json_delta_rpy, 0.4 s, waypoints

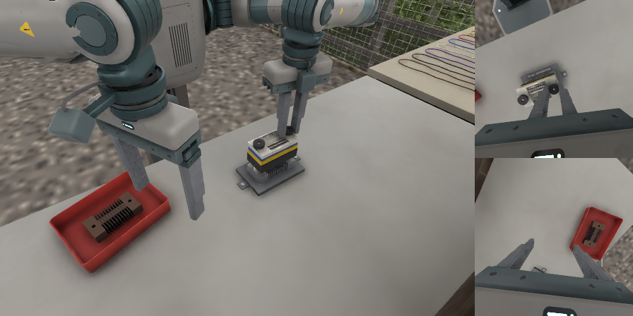R 648 -227 179, 0 -1 -100, -90 -44 0, 102. L 579 97 121, 0 0 -100, 22 98 0, 24. Base. Camera 927 -278 512, -60 39 -70, 56 83 -1

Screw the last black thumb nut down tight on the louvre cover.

{"right": {"position": {"x": 0.1, "y": -0.1, "z": 0.0}}, "left": {"position": {"x": 0.5, "y": 0.7, "z": 0.1}, "rotation": {"roll": 0.0, "pitch": 0.1, "yaw": 8.6}, "grip": 0.10}}
